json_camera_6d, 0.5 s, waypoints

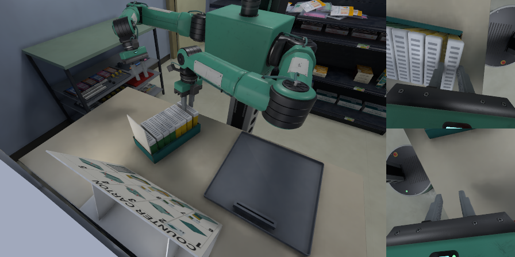R -241 -248 888, 23 84 48, -73 48 -49, 34. L -24 -96 800, -7 75 66, 72 -42 55, 28. Base. Camera 617, -1 -70 -71
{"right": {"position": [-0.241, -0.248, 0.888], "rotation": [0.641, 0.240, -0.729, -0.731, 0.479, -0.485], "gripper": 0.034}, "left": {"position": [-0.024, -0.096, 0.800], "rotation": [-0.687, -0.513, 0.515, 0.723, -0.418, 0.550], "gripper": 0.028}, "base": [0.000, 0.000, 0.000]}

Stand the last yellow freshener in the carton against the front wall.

{"right": {"position": [-0.241, -0.248, 0.888], "rotation": [0.641, 0.240, -0.729, -0.731, 0.479, -0.485], "gripper": 0.034}, "left": {"position": [-0.024, -0.098, 0.798], "rotation": [-0.687, -0.513, 0.514, 0.723, -0.419, 0.549], "gripper": 0.043}, "base": [0.000, 0.000, 0.000]}
